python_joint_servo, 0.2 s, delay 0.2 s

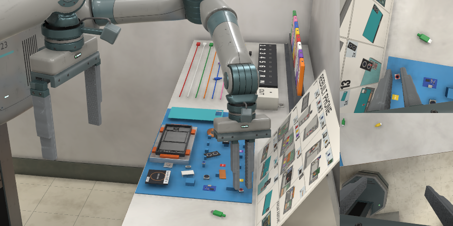R joints 120 54 -93 106 -66 106 -125, 523 -324 313, 0 0 -100, 0 -100 0, 128. L joints 99 20 -114 80 103 -59 0, 719 67 30, 12 -17 -98, -83 -56 0, 19. Torso joints 621. Base. Camera 1047 -1011 768, -39 81 -44, 90 43 -1
right.servo_j([2.100, 0.947, -1.619, 1.858, -1.160, 1.843, -2.181])
right.gripper.move(0.128)
left.servo_j([1.736, 0.354, -1.996, 1.402, 1.790, -1.033, 0.002])
left.gripper.move(0.019)
torso.move(0.621)
base.move(0.000, 0.000, 0.000)

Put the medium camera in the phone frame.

left.servo_j([1.723, 0.351, -1.999, 1.401, 1.779, -1.021, 0.006])
